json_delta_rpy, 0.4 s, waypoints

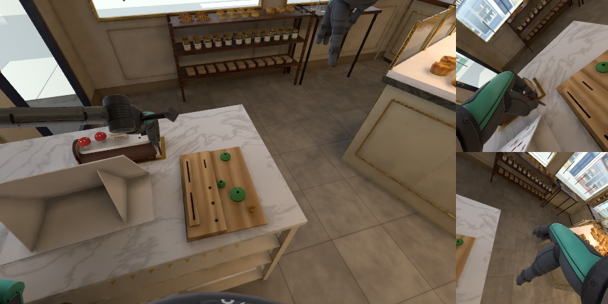R 588 -153 441, 0 0 -100, 100 0 0, 96, tips 15 -12 123, 21 106 124, 4 106 125, -13 107 122, -28 104 102. L 510 283 175, 5 0 -100, -97 -24 -5, 0, tips 15 -40 124, 16 -57 125, 7 -45 63, -11 -43 56, -22 -42 51. Base. Camera 81 10 626, 67 8 -74, 12 -99 0

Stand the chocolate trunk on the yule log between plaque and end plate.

{"right": {"position": {"x": 0.2, "y": -0.2, "z": -0.2}}, "left": {"position": {"x": 77.5, "y": 99.0, "z": -3.8}, "rotation": {"roll": 0.4, "pitch": -0.7, "yaw": -3.4}, "thumb": {"thumb_x": 1.0, "thumb_y": -10.9, "thumb_z": -3.8}, "index": {"index_x": 1.6, "index_y": 10.3, "index_z": -3.8}, "middle": {"middle_x": 0.0, "middle_y": 0.0, "middle_z": -0.2}, "ring": {"ring_x": -0.2, "ring_y": -0.2, "ring_z": -0.4}, "little": {"little_x": 0.6, "little_y": 0.7, "little_z": 0.2}}, "base": {"forward": 0.1, "left": -0.1, "turn_left": 0.0}}
